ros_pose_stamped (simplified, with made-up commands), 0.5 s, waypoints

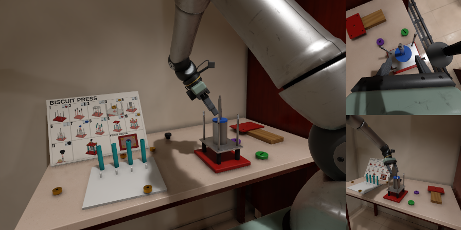R 541 -68 211, -15 -51 -85, -96 29 -1, 65. Base. Camera -114 316 387, 92 -31 -24, -34 -94 -6
pose: {position: {x: 0.5414, y: -0.0682, z: 0.2114}, orientation: {x: 0.570, y: -0.773, z: 0.167, w: 0.222}}
gripper: {position: 0.0649}
base: {forward: 0.0000, left: 0.0000, turn_left: 0.000}

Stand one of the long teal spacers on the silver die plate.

pose: {position: {x: 0.5795, y: 0.0409, z: 0.2228}, orientation: {x: 0.497, y: -0.850, z: 0.089, w: 0.150}}
base: {forward: 0.0000, left: -0.0002, turn_left: 0.000}
